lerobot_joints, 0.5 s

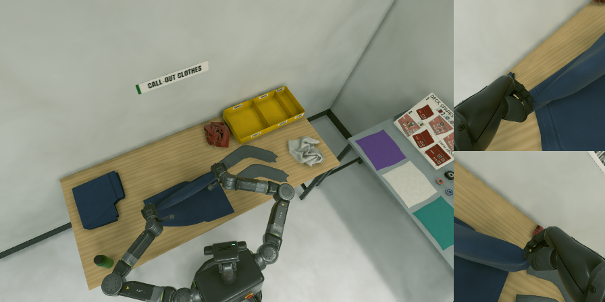R joints 103 49 -81 107 -126 75 -119, 599 -195 168, 21 1 -98, 98 0 21, 0, tips 19 52 120, 22 62 127, 4 52 124, -12 51 122, -27 53 109. L joints 102 56 -94 116 45 -66 71, 568 219 87, 21 0 -98, -98 0 -21, 0, tips 14 -48 120, 17 -62 126, 4 -58 124, -12 -54 122, -28 -56 109. Torso joints 187. Base. Camera -10 100 1736, 40 -24 -88, -45 -89 4
{"right_j1.pos": 103.4, "right_j2.pos": 48.8, "right_j3.pos": -81.1, "right_j4.pos": 107.3, "right_j5.pos": -125.8, "right_j6.pos": 74.8, "right_j7.pos": -119.0, "right_grip.pos": 0, "right_thumb_x.pos": 18.8, "right_thumb_y.pos": 51.6, "right_thumb_z.pos": 120.0, "right_index_x.pos": 22.0, "right_index_y.pos": 62.2, "right_index_z.pos": 127.0, "right_middle_x.pos": 3.6, "right_middle_y.pos": 52.4, "right_middle_z.pos": 123.5, "right_ring_x.pos": -12.5, "right_ring_y.pos": 50.5, "right_ring_z.pos": 121.6, "right_little_x.pos": -27.3, "right_little_y.pos": 52.5, "right_little_z.pos": 109.1, "left_j1.pos": 102.0, "left_j2.pos": 56.2, "left_j3.pos": -94.0, "left_j4.pos": 116.1, "left_j5.pos": 45.2, "left_j6.pos": -66.3, "left_j7.pos": 70.8, "left_grip.pos": 0, "left_thumb_x.pos": 14.4, "left_thumb_y.pos": -48.2, "left_thumb_z.pos": 120.0, "left_index_x.pos": 17.2, "left_index_y.pos": -61.8, "left_index_z.pos": 125.5, "left_middle_x.pos": 3.6, "left_middle_y.pos": -57.6, "left_middle_z.pos": 124.2, "left_ring_x.pos": -12.1, "left_ring_y.pos": -53.9, "left_ring_z.pos": 121.6, "left_little_x.pos": -27.9, "left_little_y.pos": -55.7, "left_little_z.pos": 109.3, "t1.pos": 186.7, "forward.pos": 0.0, "left.pos": 0.0, "turn_left.pos": 0.0}

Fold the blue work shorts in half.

{"right_j1.pos": 100.4, "right_j2.pos": 54.8, "right_j3.pos": -81.5, "right_j4.pos": 119.1, "right_j5.pos": -128.6, "right_j6.pos": 74.5, "right_j7.pos": -114.9, "right_grip.pos": 0, "right_thumb_x.pos": 20.5, "right_thumb_y.pos": 75.9, "right_thumb_z.pos": 104.6, "right_index_x.pos": 19.6, "right_index_y.pos": 34.6, "right_index_z.pos": 115.2, "right_middle_x.pos": 4.4, "right_middle_y.pos": 45.9, "right_middle_z.pos": 119.5, "right_ring_x.pos": -12.5, "right_ring_y.pos": 50.9, "right_ring_z.pos": 121.6, "right_little_x.pos": -27.2, "right_little_y.pos": 52.5, "right_little_z.pos": 109.1, "left_j1.pos": 98.4, "left_j2.pos": 58.7, "left_j3.pos": -94.4, "left_j4.pos": 121.2, "left_j5.pos": 33.7, "left_j6.pos": -65.7, "left_j7.pos": 77.4, "left_grip.pos": 0, "left_thumb_x.pos": 20.3, "left_thumb_y.pos": -73.0, "left_thumb_z.pos": 105.6, "left_index_x.pos": 19.7, "left_index_y.pos": -37.6, "left_index_z.pos": 115.3, "left_middle_x.pos": 4.6, "left_middle_y.pos": -49.0, "left_middle_z.pos": 120.0, "left_ring_x.pos": -12.1, "left_ring_y.pos": -54.6, "left_ring_z.pos": 121.6, "left_little_x.pos": -27.8, "left_little_y.pos": -56.0, "left_little_z.pos": 109.3, "t1.pos": 186.7, "forward.pos": 0.0, "left.pos": 0.0, "turn_left.pos": 0.0}
